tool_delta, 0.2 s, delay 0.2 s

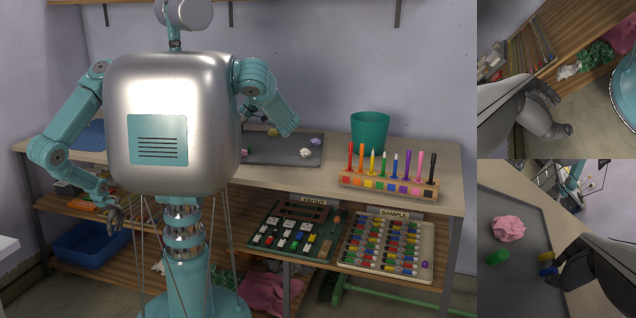R -52 662 1802, -9 97 24, -93 0 -37, 2, tips 15 33 124, 16 58 125, 6 44 72. L -516 892 1494, -5 97 -25, -19 -26 -95, 46, tips 15 -16 124, 21 -77 125, 4 -77 125. Base. Camera 1456, -1 38 93, 100 4 0

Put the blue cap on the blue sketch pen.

R496498475500500501498t501510497i501491497m500500495 L500500500500500500501t500500500i500500500m500500500
